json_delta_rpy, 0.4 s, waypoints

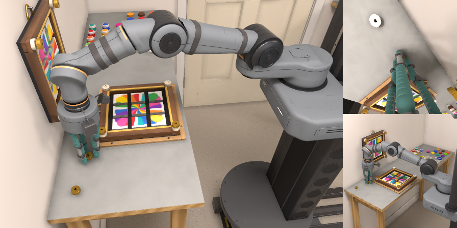R 725 101 19, 5 1 -100, 100 0 5, 29. Camera 544 667 700, -9 -72 -69, -99 12 0

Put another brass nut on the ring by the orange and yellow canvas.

{"arm": {"position": {"x": 0.5, "y": -0.6, "z": -2.2}, "rotation": {"roll": -0.1, "pitch": 2.7, "yaw": -0.1}}}
